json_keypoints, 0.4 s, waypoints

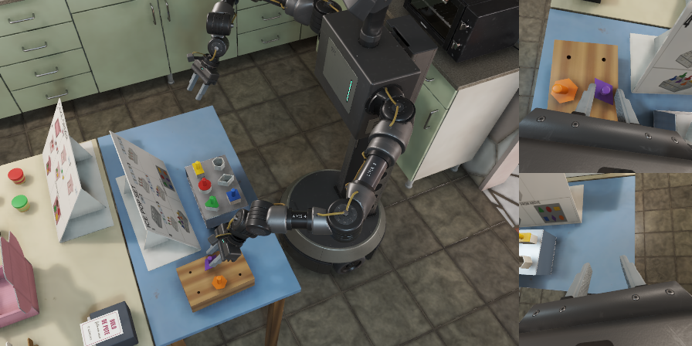R 580 -292 185, 56 17 -81, 28 -96 0, 52. L 713 360 101, 57 -5 -82, -8 -100 0, 35. Camera 819 1014 1501, -21 -53 -82, -94 35 2
{"right": {"points": [512.4, -312.0, 282.7, 569.7, -257.7, 185.4, 589.6, -326.6, 185.2]}, "left": {"points": [645.0, 365.4, 199.7, 710.8, 332.4, 101.0, 715.5, 387.6, 101.2]}}

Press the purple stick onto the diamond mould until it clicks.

{"right": {"points": [511.9, -312.1, 282.9, 569.3, -257.8, 185.7, 589.3, -326.7, 185.4]}, "left": {"points": [651.7, 365.3, 188.5, 718.1, 332.4, 90.1, 722.6, 387.6, 90.3]}}
